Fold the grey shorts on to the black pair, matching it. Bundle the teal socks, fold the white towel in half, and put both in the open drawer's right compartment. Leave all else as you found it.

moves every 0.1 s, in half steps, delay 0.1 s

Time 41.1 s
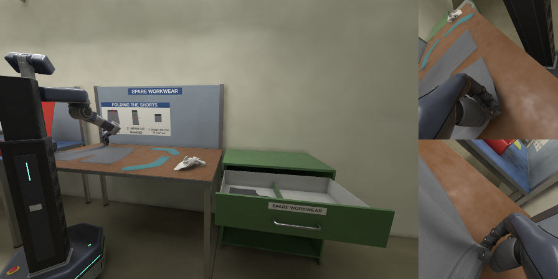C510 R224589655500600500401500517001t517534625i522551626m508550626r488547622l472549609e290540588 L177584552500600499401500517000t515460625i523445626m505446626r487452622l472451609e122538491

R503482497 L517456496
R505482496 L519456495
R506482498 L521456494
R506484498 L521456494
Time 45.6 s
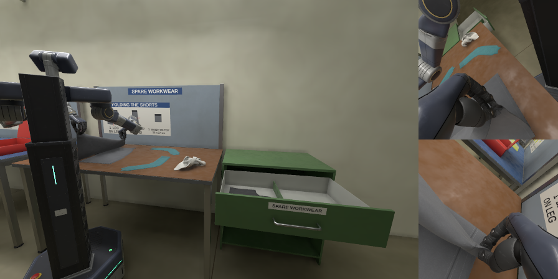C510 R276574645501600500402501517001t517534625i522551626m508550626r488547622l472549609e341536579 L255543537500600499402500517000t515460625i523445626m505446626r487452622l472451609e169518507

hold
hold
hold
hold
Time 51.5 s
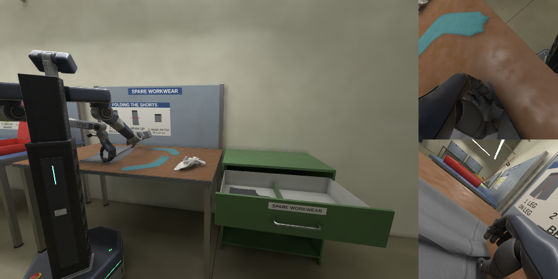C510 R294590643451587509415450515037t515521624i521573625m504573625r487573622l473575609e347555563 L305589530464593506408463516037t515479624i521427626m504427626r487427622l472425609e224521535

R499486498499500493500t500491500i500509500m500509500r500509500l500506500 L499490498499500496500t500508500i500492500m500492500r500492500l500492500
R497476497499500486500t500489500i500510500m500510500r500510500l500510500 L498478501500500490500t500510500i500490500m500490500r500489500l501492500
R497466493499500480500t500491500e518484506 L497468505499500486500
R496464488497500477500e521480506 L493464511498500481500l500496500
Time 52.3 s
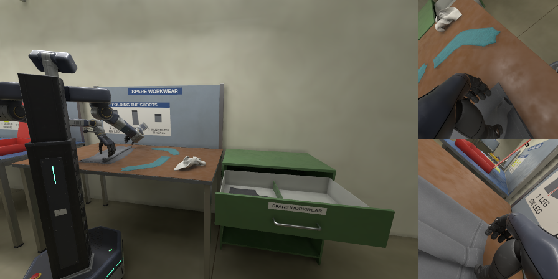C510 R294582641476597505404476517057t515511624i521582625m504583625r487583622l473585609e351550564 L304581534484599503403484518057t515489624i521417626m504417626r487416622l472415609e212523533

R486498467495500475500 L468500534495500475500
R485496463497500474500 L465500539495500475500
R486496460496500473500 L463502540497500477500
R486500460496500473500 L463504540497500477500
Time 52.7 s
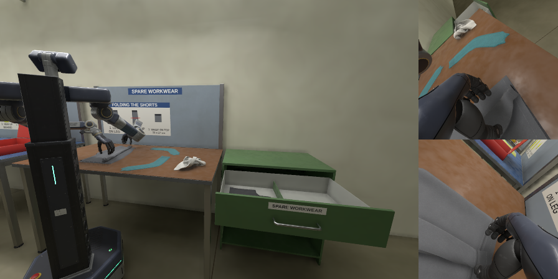C510 R292582633499600501401499517057t515511624i521582625m504583625r487583622l473585609e353548565 L297581544505600499402505517057t515489624i521417626m504417626r487416622l472415609e197532524

R487508462494500474500 L471512537496500480500
R488516463495500475500 L480520532496500483500
R493520469496500480500 L486524524497500487500e497524484
R494518477497500487500 L491522515499500493500
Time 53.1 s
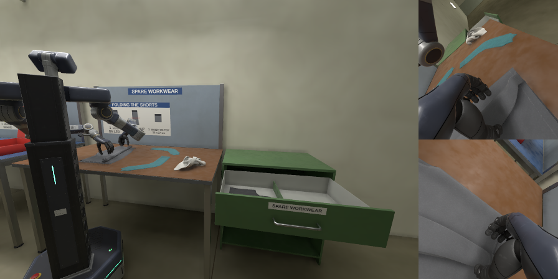C510 R290584626516599498403516517057t515511624i521582625m504583625r487583622l473585609e353547566 L292585551518598497403518517057t515489624i521417626m504417626r487416622l472415609e194539519

R497510487499500493500 L497512505
L499502498502500499500
hold
hold
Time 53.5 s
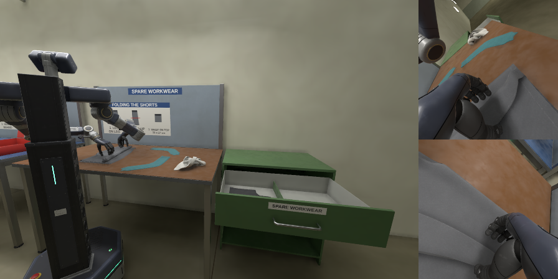C510 R290587624521598497404521517057t515511624i521582625m504583625r487583622l473585609e352548566 L292587552520598497404521517057t515489624i521417626m504417626r487416622l472415609e194541518

R497504497e501496502 L499506498
R499512498 L499512498
R503514497 L502514496
R505514496498500501500 L503514495
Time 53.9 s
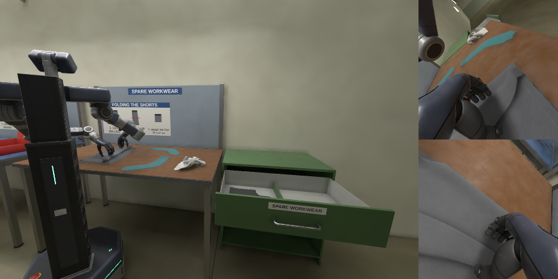C510 R290588624521598497404521517057t515511624i521582625m504583625r487583622l473585609e352547566 L292589553520598497404520517057t515489624i521417626m504417626r487416622l472415609e194542517

R506510495 L506510495498500501500
R509504495 L509506495
R512500496 L515502496
R515498496 L519500495
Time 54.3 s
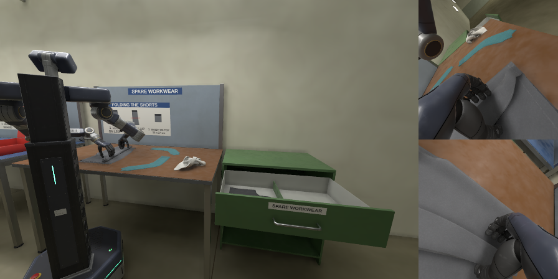C510 R292591623520598496404521517057t515511624i521582625m504583625r487583622l473585609e353549564 L294591552520598496403520517057t515489624i521417626m504417626r487416622l472415609e197543518

R516498495 L521498494
R516498495 L519498495
R516498495 L517498496
R513498494 L519498495
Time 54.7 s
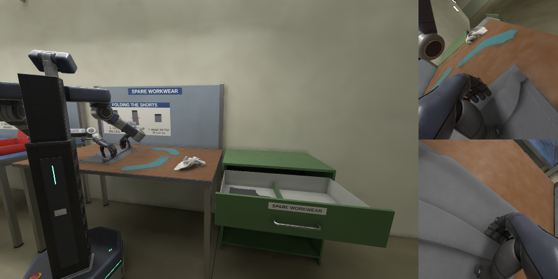C510 R295591623520598496404521516057t515511624i521582625m504583625r487583622l473585609e355549563 L298591551520598496403520517057t515489624i521417626m504417626r487416622l472415609e199543519

R513498494 L518498493
R515498496 L516500495
R515498496 L519500495
R515498496 L519498495
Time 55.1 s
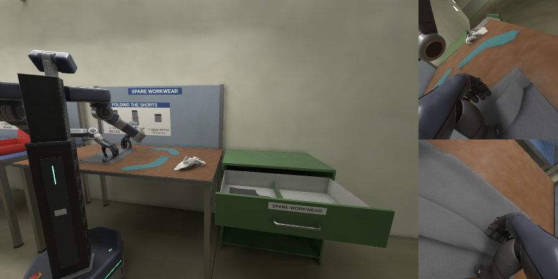C510 R299591622520598496404521516057t515511624i521583625m504583625r487583622l473585609e357550561 L303591551520598496403520517057t515489624i521417626m504417626r487416622l472415609e202543521

R512500496 L513498494
R507500497 L507500497
R505498496 L503500497e501496504
Le500496503
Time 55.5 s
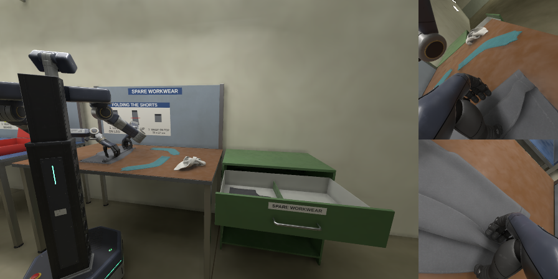C510 R301591622520598496404521516057t515511624i521583625m504583625r487583622l473585609e357550560 L305591550520598496403520517057t515489624i521417626m504417626r487416622l472415609e204543522

hold
hold
hold
R503498497 L505498496
R507498497 L511500494
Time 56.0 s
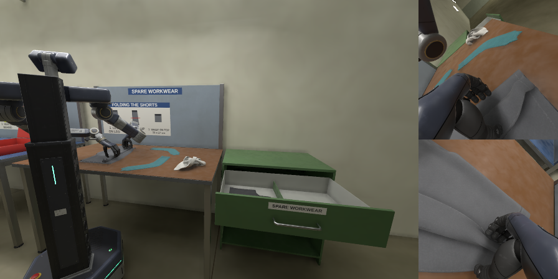C510 R301591622520598496404521516057t515511624i521583625m504583625r487583622l473585609e357550560 L305591550520598496403520517057t515489624i521417626m504417626r487416622l472415609e204542522

R512500496 L518500493502500499500
R516500495 L522500492
R518498493 L522500492
R518498493503500500500 L522500492500500497500
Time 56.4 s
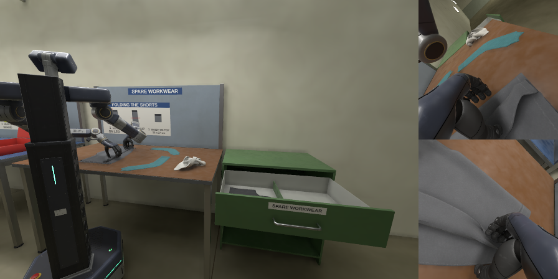C510 R304591621520598496404521516057t515511624i521583625m504583625r487583622l473585609e358551559 L309591549520598496404520517057t515490624i521417626m504417626r487416622l472415609e206543522

R516500495 L522500495
R516500495 L523500494
R519500495e512494496 L522498492
R519498495 L522498492
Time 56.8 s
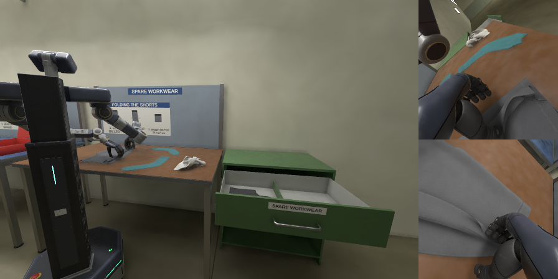C510 R309591620520598497404520517057t515511624i521583625m504583625r487583622l473585609e361551556 L315591548521598496404521517058t515490624i521417626m504417626r487416622l472415609e211543524

R519498495 L523500494
R518498493 L523500494t501499500e519492510
R518500493 L522498492
R521500494 L522500492
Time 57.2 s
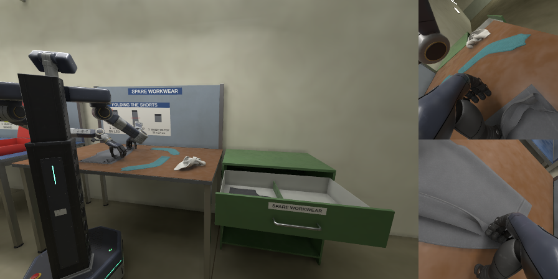C510 R313591620520598497404520517057t515511624i521583625m504583625r487583622l473585609e363551554 L320591547521598496404521517057t515489624i521417626m504417626r487416622l472415609e215542526

R521498494 L523500494
R519498495 L523498494
R519498495 L521498494
R519498495 L522498492
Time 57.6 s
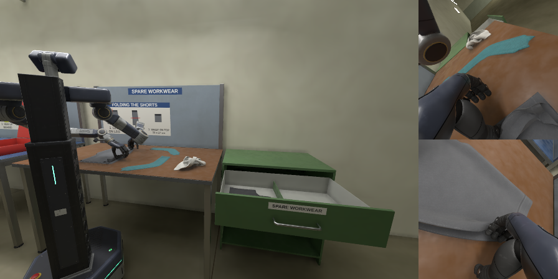C510 R318591619520598497404520517057t515511624i521583625m504583625r487583622l473585609e365551552 L326591546521598496404521517057t515489624i521417626m504417626r487416622l472415609e219541527

R519498492 L523498494
R519498492 L522498495
R516498495 L517498496
R510498497 L512498496
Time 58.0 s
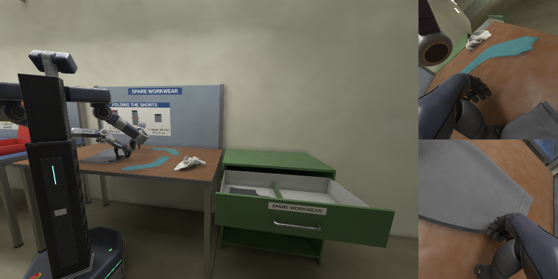C510 R321591618520598497403520517057t515511624i521583625m504583625r487583622l473585609e366552550 L330591546521598496404521517057t515489624i521417626m504417626r487416622l472415609e222541527

hold
R500498497
hold
L499500496
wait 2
R500482497500504503500t500493500i500507500m500507500r500507500l500504500 L494480502500496503500t500507500i500493500m500493500r500493500l501496500
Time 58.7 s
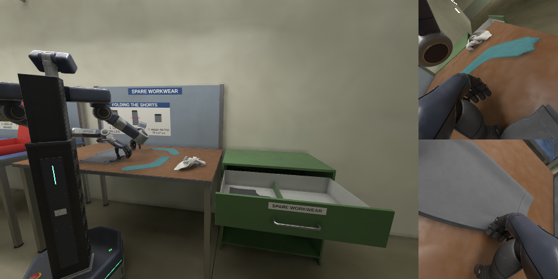C510 R323591618520598497404520517057t515511624i521583625m504583625r487583622l473585609e366552549 L331591545521598496404522517057t515489624i521417626m504417626r487416622l472415609e224541527

R502464496501506504500 L488460504502494506500
R502450493502508506500 L479444509502490509500e484452521
R501444492501510507500l500501500 L473438514500488510500l500497499e479446522
R501452492501512507500l500502500 L467448519500484510500
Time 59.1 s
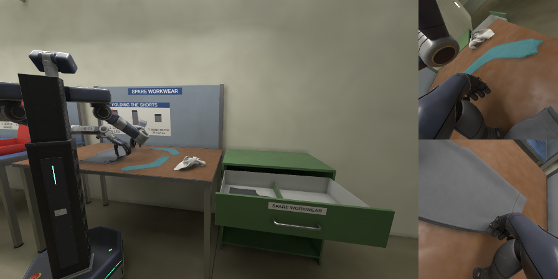C510 R323583617516599497404517522070t515504624i521589625m504590625r487590622l472589609e368550549 L328582548517599498402517511070t515495624i521411626m504411626r487410622l473411609e220532531

R500464490501516507500l500502499 L458464521499482508500
R498472488502518506500 L451470525499480506500
R496474488504518505500 L445472527499478506500
R496476488504516505500e506504485 L442474530499478506500e456472497
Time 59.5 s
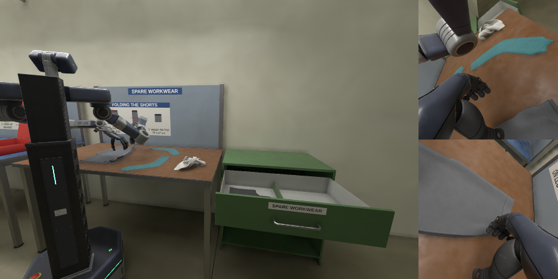C510 R323576616511599496406512532071t515504624i521589625m504590625r487590622l473589609e368551547 L319575552512599500401512499070t515496624i521411626m504410626r487410622l473408608e214527532

R496478485502516506500e505504483 L437478531499478506500e455472495
R496482483502518506500e500510482 L433480534498478507500e454478491
R495484484502518506500e498512481 L428482535498478507500e456480490
R493484485504518505500 L428484535499478506500
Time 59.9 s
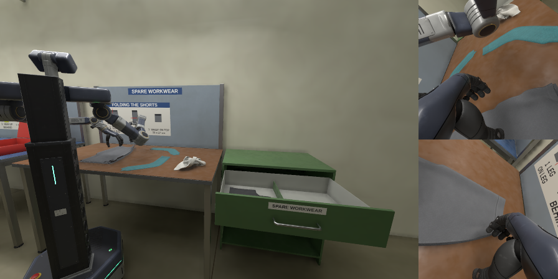C510 R321571613506600497411507546071t515504624i521589625m504590625r487590622l473588610e369553542 L303569561506600500402506480070t515496624i521411626m504410626r487410622l473408608e200521530

R492486484504518505500 L427486534501478507500
R493488482502518506500 L428490532501480507500
R493490482502516506500 L430492531499478506500e463486483
R493492482503518503500 L433496529498476504500e466484484
